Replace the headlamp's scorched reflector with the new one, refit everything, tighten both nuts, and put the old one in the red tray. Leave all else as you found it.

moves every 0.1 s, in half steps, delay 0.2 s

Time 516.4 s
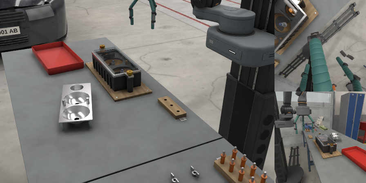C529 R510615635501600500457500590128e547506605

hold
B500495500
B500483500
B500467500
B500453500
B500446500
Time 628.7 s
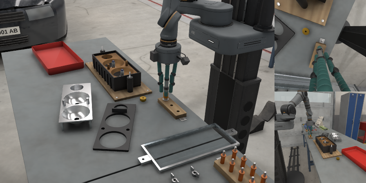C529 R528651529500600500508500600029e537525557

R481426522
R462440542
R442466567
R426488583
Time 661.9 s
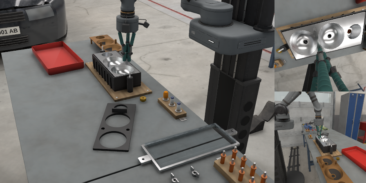C529 R486641588498600499418499557011e518518601

R498508501
R500504500
R500502500
hold
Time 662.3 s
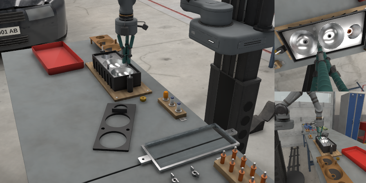C529 R486644588499600500418499557011e515520600

hold
R500502500500500500512
hold
R500502500
hold
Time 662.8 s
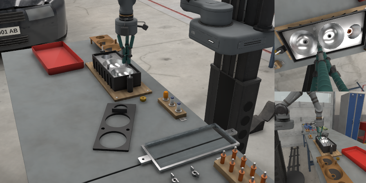C529 R486644588499600500418499557015e515520600

hold
hold
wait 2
R500476500
R501452497500500500503
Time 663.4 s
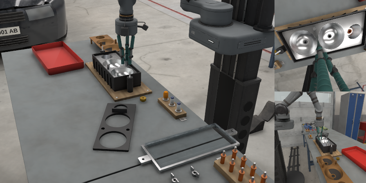C529 R486644588499600500418499557023e515520600

R505442490500508500500
R508446476499518498500
R515464443499524498500
R522484415499526498500
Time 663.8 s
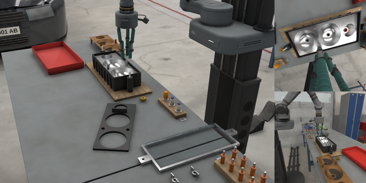C529 R486633585499600499422499562026e522513601

R531496395500526500500
R537498386500528500500
R543500386499528498500e512508434
R546500389499528498500e514512435
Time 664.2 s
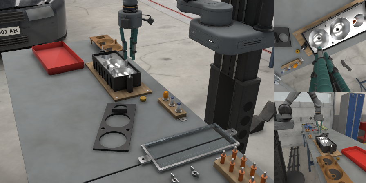C529 R492630564499600500436499577026e524512588

R551500391497528499500
R558500393497528499500
R564500397497528499500
R571500403499530498500
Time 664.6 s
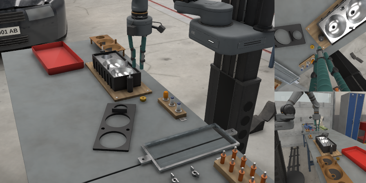C529 R502630544499600500451499587026e527514577

R577500409499530498500
R586500415497528499500
R593502423497528499500
R594506431499528498500
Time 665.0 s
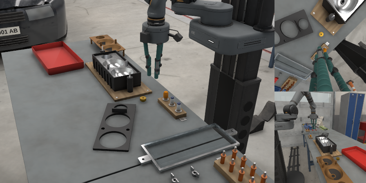C529 R520630521499600500474500596026e535516560

R579524443499530498500e536528453
R559548459499530498500
R533570479497528499500
R512582491497524499500
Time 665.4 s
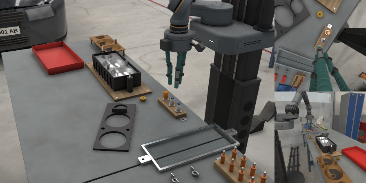C529 R537636508500600501495499600026e543521549

R501572497497516499500
R498554501
R498540501498502501500
R498534501500502500474
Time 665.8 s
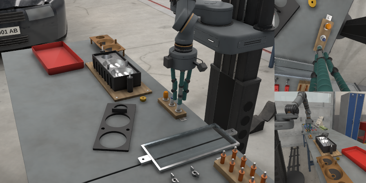C529 R539651507500600500507500600026e543530542

R498520501
hold
R500500500
hold
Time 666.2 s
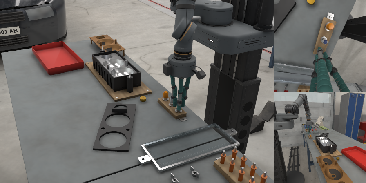C529 R539656507500600501508499600017e543534540

hold
hold
hold
hold
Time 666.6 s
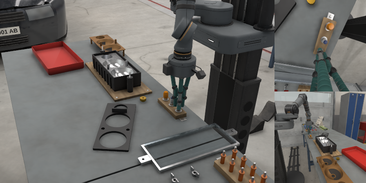C529 R539656507500600500508500600014e543534540

hold
R500478500
R500454500
R501426502
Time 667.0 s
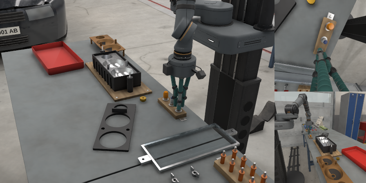C529 R539655507500600500508500600014e543534540

R499410503500500500500
R489404506
R478410515
R452436533
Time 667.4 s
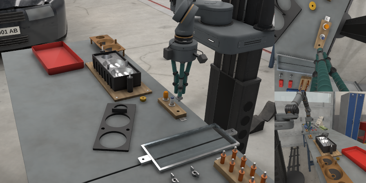C529 R538636507500600499508501600014e543520550

R426466549
R409488564
R403498572e459498551
R408500581e463498556
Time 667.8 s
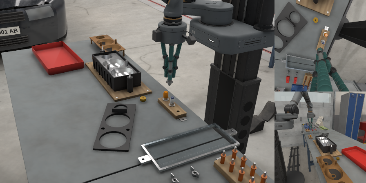C529 R524626517500600500508500600014e537514560

R416500591e468494559
R423500597e474492561
R428500599e476494562
R431500600
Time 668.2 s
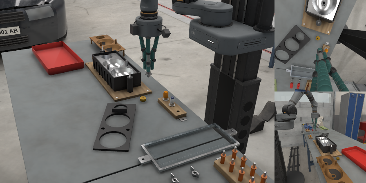C529 R505627536501600499508501600014e529513573

R430500599
R427500597
R430506594
R445524576
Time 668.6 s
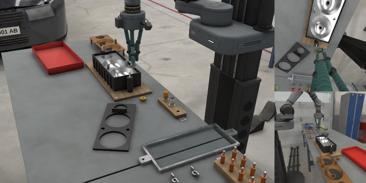C529 R492627555501600499508501600014e525513583

R460546553
R478566527
R490574508
R498560501
